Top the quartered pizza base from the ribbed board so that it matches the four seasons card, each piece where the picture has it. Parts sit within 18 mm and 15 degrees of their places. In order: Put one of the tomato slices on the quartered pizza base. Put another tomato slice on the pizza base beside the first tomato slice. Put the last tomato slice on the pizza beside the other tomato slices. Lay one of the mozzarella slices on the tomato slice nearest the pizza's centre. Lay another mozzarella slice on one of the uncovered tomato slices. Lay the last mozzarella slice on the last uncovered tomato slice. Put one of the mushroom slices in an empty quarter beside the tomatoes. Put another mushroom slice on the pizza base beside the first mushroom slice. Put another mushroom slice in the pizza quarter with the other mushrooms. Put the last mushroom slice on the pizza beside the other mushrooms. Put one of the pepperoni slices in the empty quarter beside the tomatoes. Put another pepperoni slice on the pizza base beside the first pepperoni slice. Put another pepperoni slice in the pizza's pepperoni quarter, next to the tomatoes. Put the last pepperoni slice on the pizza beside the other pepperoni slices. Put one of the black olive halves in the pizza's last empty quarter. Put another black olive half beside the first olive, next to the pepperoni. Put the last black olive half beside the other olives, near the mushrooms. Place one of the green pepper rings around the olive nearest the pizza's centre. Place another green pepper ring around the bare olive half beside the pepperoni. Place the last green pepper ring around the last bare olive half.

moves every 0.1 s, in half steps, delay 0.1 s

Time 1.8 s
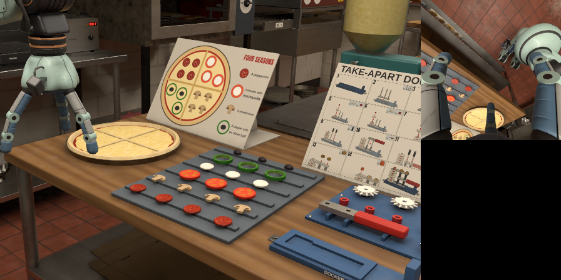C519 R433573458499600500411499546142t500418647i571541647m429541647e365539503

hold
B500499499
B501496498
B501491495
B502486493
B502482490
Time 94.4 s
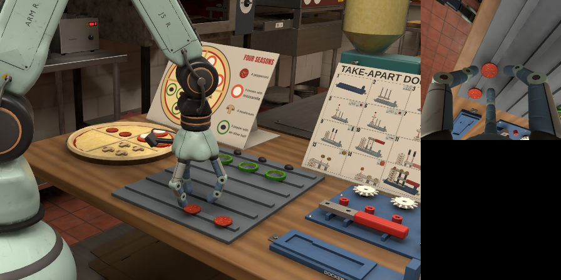C519 R495612485500600501561500579052t500466647i530517646m471517646e445480472

hold
R500516502
R500530502t500501500m501500500
R500532500t500504499i495497499m505497499
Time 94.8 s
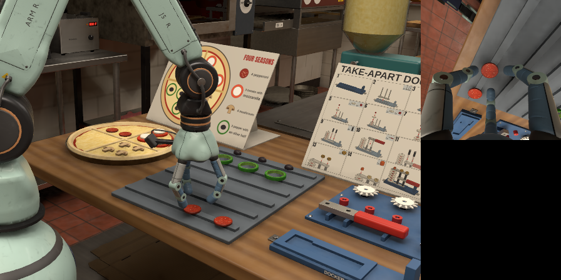C519 R494614485500600500561500579052t500466647i530517646m471517647e446480473

R500524500t500505500i496498500m504498500
R500514500500498498500t500512500i490494500m510494500
R500506500t500511501i491495501m509495501
R500504500t500502500i498499500m502499500
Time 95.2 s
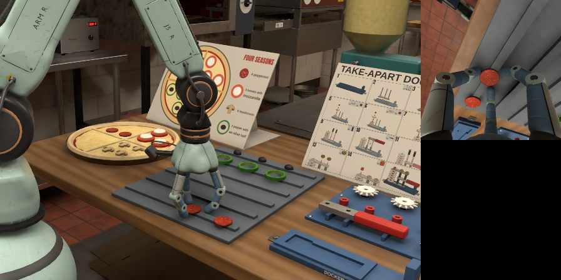C519 R494619485500600500561500579042t500471646i525515646m475515646e450482474

Rt500507497i494497497m506496497
Rt500510496i490494495m510493495
Rt500511496m511493495
R502500502
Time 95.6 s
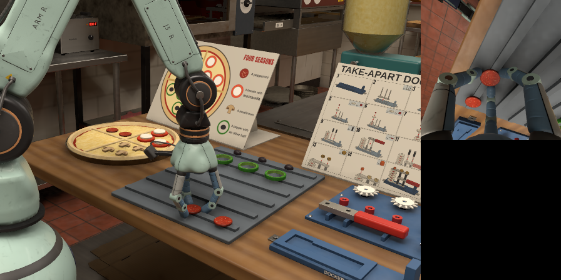C519 R494619485500600499560500580034t500473646i521513646m480512646e450482474

R502484502
R499466508t500508497
R490458529500498500500
R480462557500496500500
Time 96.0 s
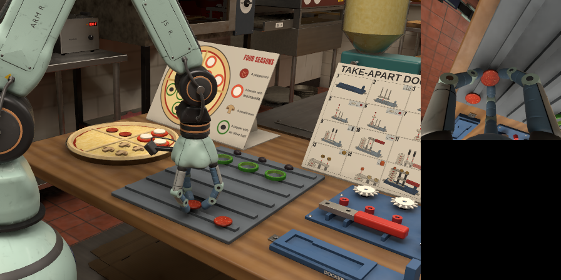C519 R494615486500600500561500580031t500475646i520512646m481512646e447481474

R472476580500494500500
R467492594500492502500
R465500600502492502500
R465500600502494502500
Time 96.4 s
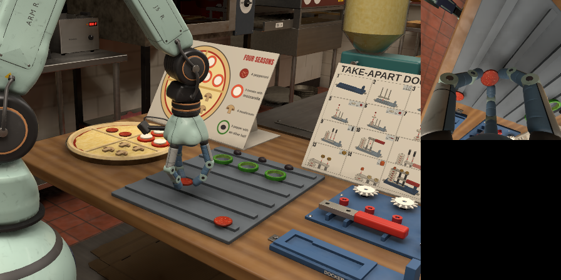C519 R489610502500600499557501582030t500476646i520512645m481511645e441479477

R463500602502494500500
R463500602502494500500
R465500602502494502500
R465502602502494502500
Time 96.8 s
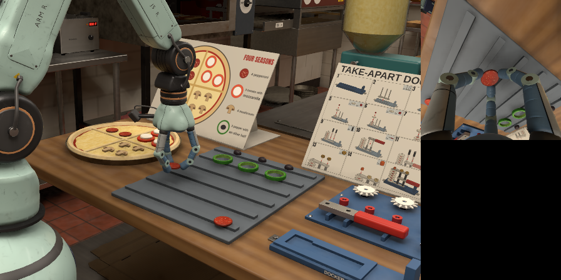C519 R481610524501600499553500585030t500476646i520512645m482511645e440481485

R465502600502492500500m508496497
R465500600502492500500
R465500602502494502500
R465500602502494502500
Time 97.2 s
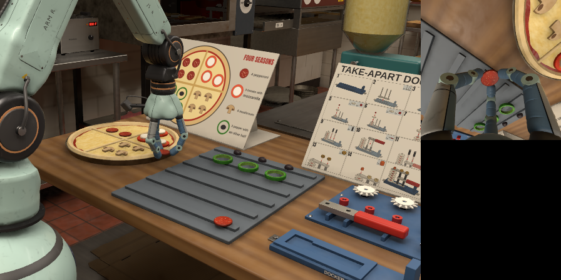C519 R473610546501600499548501587029t500476646i520512645m482511645e439485495

R465502600502494500500
R465500600502492500500
R465500600502492502500
R465500602502494502500i491496496
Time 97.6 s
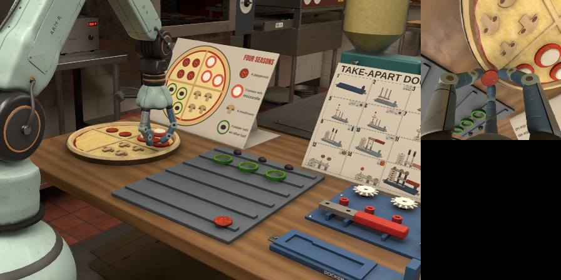C519 R466610568501600499544501590029t500476646i520512645m482512645e438492507

R465500602502494500500
R465500598502494500500
R465502598502494500500
R465502598502492500500
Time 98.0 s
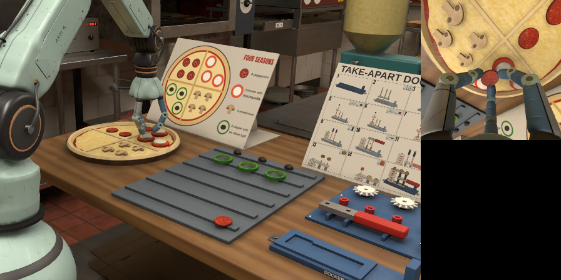C519 R458610591500600499540501592029t500476646i519512645m482512646e436502520

R470504590502492500500
R475510576502494500500
R480518555502494500500
R487524535502494500500
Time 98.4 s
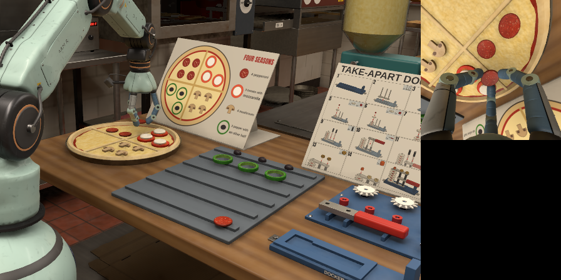C519 R451611610500600499535501594029t500476646i519512645m482512646e433516532

R493526518
R498526506t500505498i494497497m506497497
R502518500t500502499i498499499m502499499
R502510500t500499500i501501500m499501500
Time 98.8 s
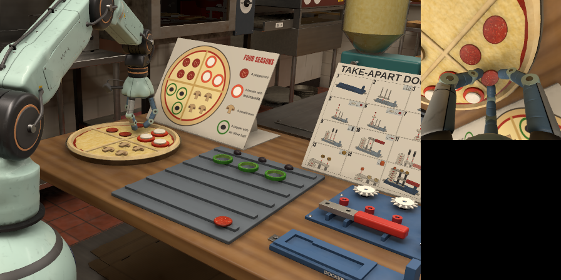C519 R449617615500600500533500595029t500476646i519512645m482512646e432522536

Rt500497500i503502500m497501500
R500502500t500495500i504502500m496502500
Rt500493500i506503500m492504500
Rt500494501i505502501
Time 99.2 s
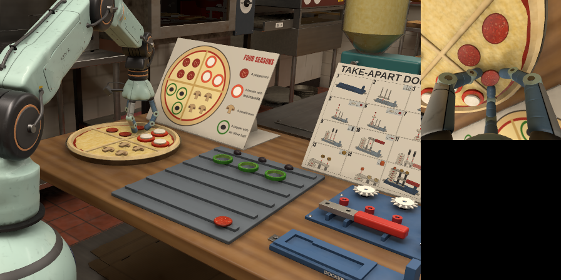C519 R450618615500600500533500595035t500473646i522514645m479513646e432523536

R500498500m495502501
R500482498i502501501
R503464492t500498501i503502501m498501501
R514462467500502500500t500498500m498501500
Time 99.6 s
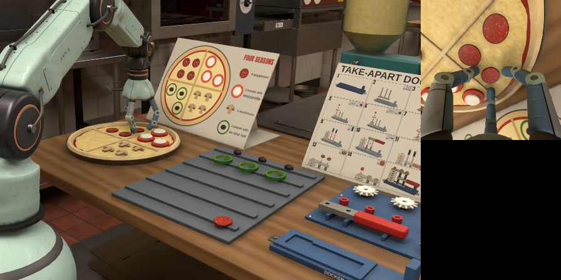C519 R450616615500600500533500595047t500468647i526516646m472516646e432522536

R526472440498504500500
R536484418500506500500
R541494405500506500500i501500500
R541498401498506500500
